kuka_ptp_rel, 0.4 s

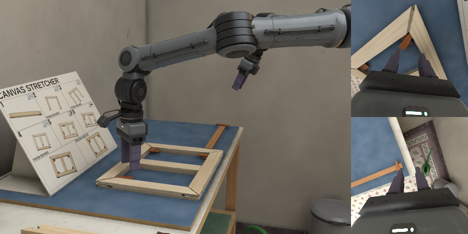R joints 91 44 -90 103 -75 -19 -39, 577 -209 184, 42 4 -91, 9 -100 0, 32. L joints 88 43 -112 46 -70 15 -22, 588 507 62, 3 0 -100, 88 -47 2, 49. Torso joints 459. Base. Camera -83 1345 460, 51 -82 -24, -85 -53 1

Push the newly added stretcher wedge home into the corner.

R: PTP_REL {A1 -0.01, A2 0.04, A3 -0.01, A4 0.06, A5 -0.01, A6 0.00, A7 0.02}
L: PTP_REL {A1 -4.19, A2 -6.26, A3 6.92, A4 -13.55, A5 -0.72, A6 -2.33, A7 26.16}
L: GRIP(93.9)
